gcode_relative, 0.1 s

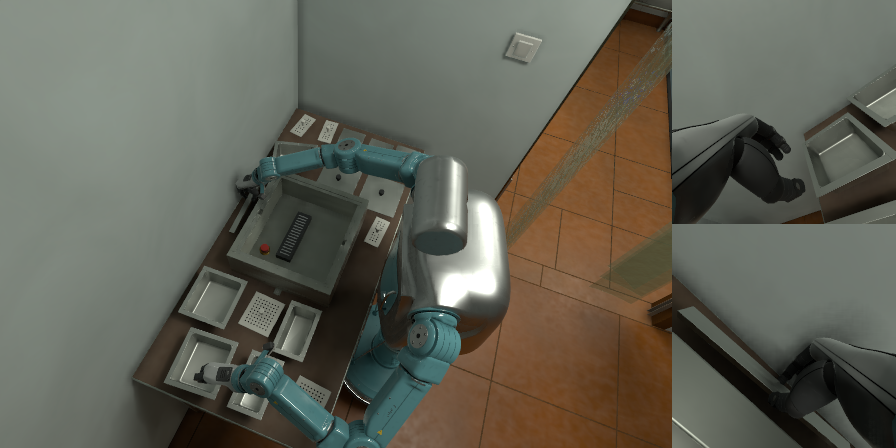R 654 -355 43, -7 2 -100, 97 -22 -7, 5, tips 15 33 124, 16 63 126, 7 44 64. L 576 337 208, 20 0 -98, -98 0 -20, 41, tips 15 -19 124, 21 -75 126, 4 -75 125. Base. Camera 322 548 1426, -1 -52 -86, -99 -11 7

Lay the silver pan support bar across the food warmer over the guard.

T1 G91 G1 X-1.7 Y1.1 Z22.3 A0.0 B0.0 C0.0 S0.0
T2 G91 G1 X0.0 Y0.0 Z0.0 A0.0 B0.0 C0.0 S41.0
